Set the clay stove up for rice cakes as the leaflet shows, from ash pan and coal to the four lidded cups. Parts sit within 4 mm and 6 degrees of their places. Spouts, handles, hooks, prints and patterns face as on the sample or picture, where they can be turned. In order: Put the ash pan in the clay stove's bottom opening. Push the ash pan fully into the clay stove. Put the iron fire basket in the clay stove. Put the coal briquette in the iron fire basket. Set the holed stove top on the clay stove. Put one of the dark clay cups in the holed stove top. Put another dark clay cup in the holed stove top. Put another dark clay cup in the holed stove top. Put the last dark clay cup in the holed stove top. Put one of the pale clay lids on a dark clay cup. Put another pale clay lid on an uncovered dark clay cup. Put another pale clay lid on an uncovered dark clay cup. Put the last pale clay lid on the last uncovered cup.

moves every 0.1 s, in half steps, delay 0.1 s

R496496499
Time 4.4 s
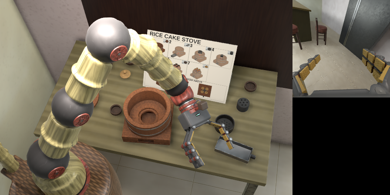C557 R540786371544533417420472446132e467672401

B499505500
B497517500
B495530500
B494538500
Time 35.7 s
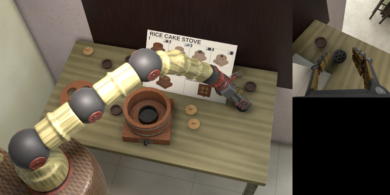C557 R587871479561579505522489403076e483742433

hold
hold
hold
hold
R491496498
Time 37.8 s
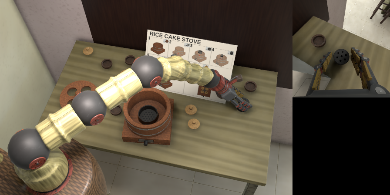C557 R589880480562579506522490403061e484751433

hold
hold
hold
R493494496500500500495
hold
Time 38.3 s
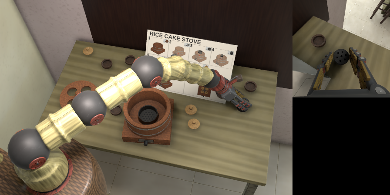C557 R589880480562579506522490403054e484751433

hold
hold
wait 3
R493484496
R488470495
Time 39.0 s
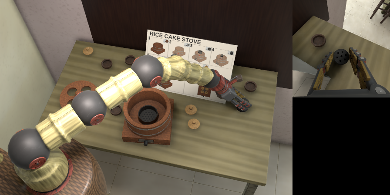C557 R589880480561579506522490403054e484751433

R473448494
R453434493500502500500
R436420491
R423416487
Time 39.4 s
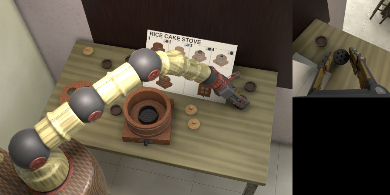C557 R583869479562578506521490403054e480734433

R417414484499504499500
R414418485
R411424485499502501500
R409430485499502501500
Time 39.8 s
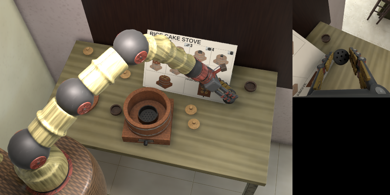C557 R568853477563578505520490403054e473717433

R404436484499504501500
R401440484
R397448485
R393458484499502501500
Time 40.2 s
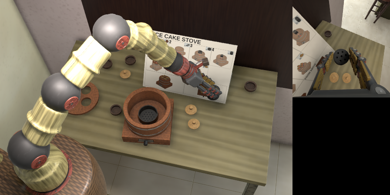C557 R548840474562578504519490402054e460698432

R390470482499504501500
R387480482
R386490483499504501500
R386496483
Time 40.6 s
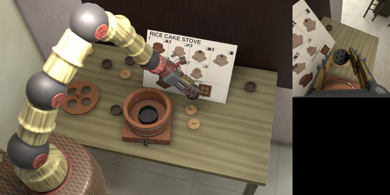C557 R522833471562578503517490402054e444685431

R386504483
R387508482500502500500
R387512482
R390520482499502501500
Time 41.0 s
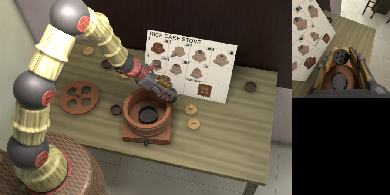C557 R498834468563578502515490402054e432682434

R401536484499504501500
R417550487
R447566490
R474570493
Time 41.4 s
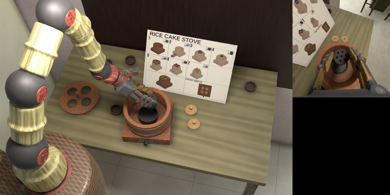C557 R478843465563578500514489402054e425689443

R493556493
R500534494
R498512496
R497500494
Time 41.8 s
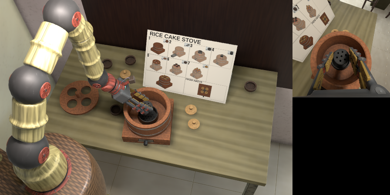C557 R476854465562578500514489402054e426697448

hold
hold
hold
hold
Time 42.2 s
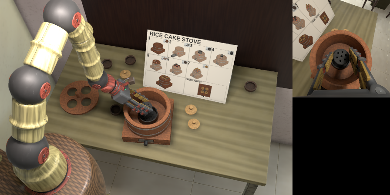C557 R476854464562578500514489402054e426697448

R504496498
R507498498
R507498498
hold
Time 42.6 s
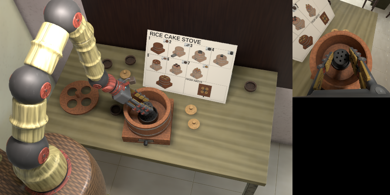C557 R477854465562578500514489402054e427697448

hold
hold
R498504496
R500512494
R500524494500502500500
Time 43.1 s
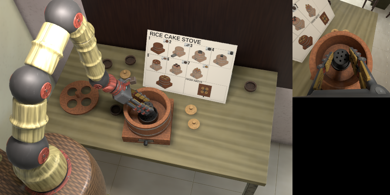C557 R477855465562578500514489402054e427697448

R498532496
R497532494
R498524496
R498518496
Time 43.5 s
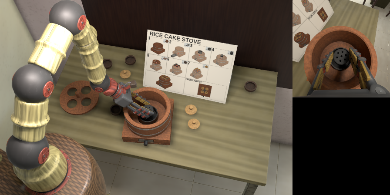C557 R477862464562578499513489401054e429705452

R500512497
hold
R501500496
hold
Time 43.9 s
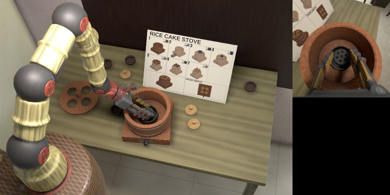C557 R476865464562578500513489401054e429707453

hold
R500498497500500500510
hold
hold
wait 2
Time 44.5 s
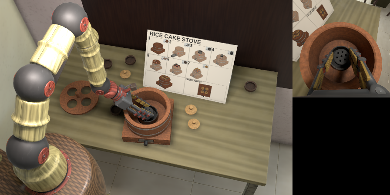C557 R476865464562578500513490401055e429707453

hold
hold
hold
hold
R501486496
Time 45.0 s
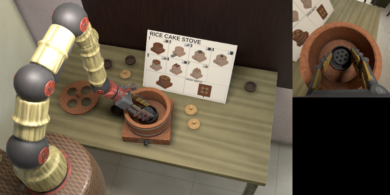C557 R476865464562578500513490401064e429707453

R500472497500500500484
R499448499
R492428503500498500500
R469422510503494500500
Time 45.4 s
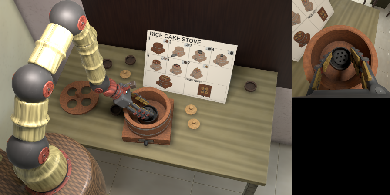C557 R476859464562578500513489401064e428702451

R444430517503490500500
R421448528503486497500
R408466536503484497500
R400482539503484500500
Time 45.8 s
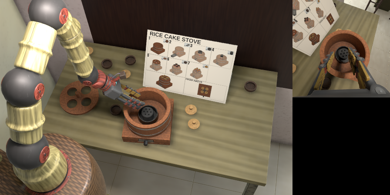C557 R465845468562578506520491402048e416689445

R400490539503486500500
R399494538504484498500
R397500536506484500500
R397506536504484501500
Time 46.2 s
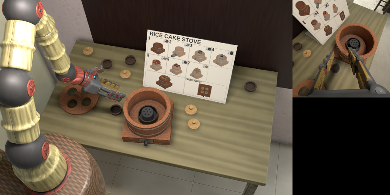C557 R440842478562576516533493406048e394687447

R399514538503484500500
R401524538504484501500e425530527
R403534536504482501500e426538528
R406542536504482501500e428546526
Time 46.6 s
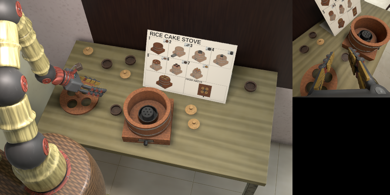C557 R418846486560576525543496410048e377692451

R408548530504484501500e428554526
R412552531504484501500
R415556531504482501500
R425554527504484501500
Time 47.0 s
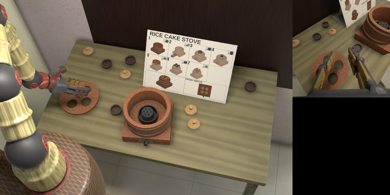C557 R401856493558575533553497415048e366701455

R439546520504488501500
R460534512503492503500
R478520507501494501500
R490508502501496501500
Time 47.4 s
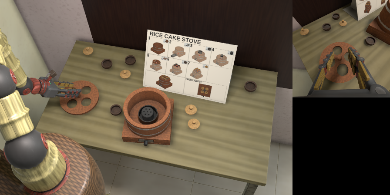C557 R387866498555574540560499420048e355712458

hold
hold
hold
R504506501
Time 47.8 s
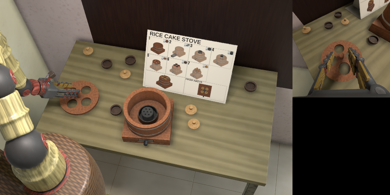C557 R386868499554574541561500421048e354713458

R509520505
R513538506
R513550506
R509544502
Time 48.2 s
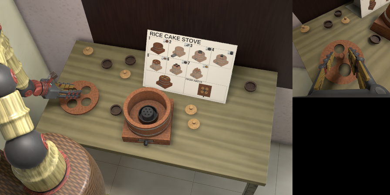C557 R388874500554574541561500421048e355721462

R501528499500500500463
R498512496
R500504497
hold
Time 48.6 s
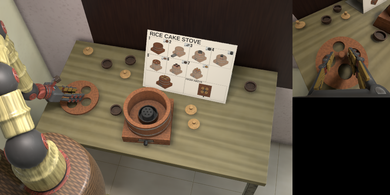C557 R388881501554574541561500421048e355726463

hold
hold
hold
hold
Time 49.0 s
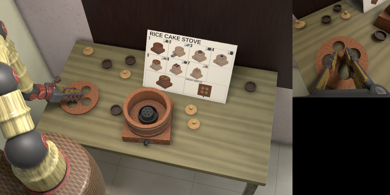C557 R388881501554574541561500421023e355726463

hold
hold
hold
R497496497
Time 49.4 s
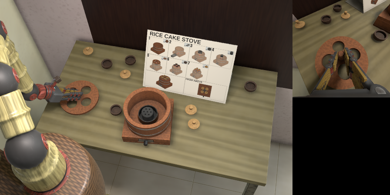C557 R388881501554574541561500421021e355726463

hold
hold
hold
R503484497
